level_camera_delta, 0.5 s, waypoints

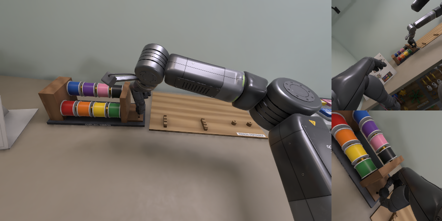R -58 307 422, 10 99 4, -45 1 89, 13, tips 15 26 124, 15 64 125, 7 45 63, -10 42 56, -22 41 51. L -323 107 -180, 2 87 50, -3 50 -87, 96, tips 15 12 123, 21 -106 124, 4 -106 125, -13 -107 122, -28 -104 102. Base. Head -24 20. Camera 1173, 8 59 81, 99 -13 0

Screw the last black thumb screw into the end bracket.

R499505504491526499487t500511498i502490497m500500500r500500500l500500500 L500500500 B500500500
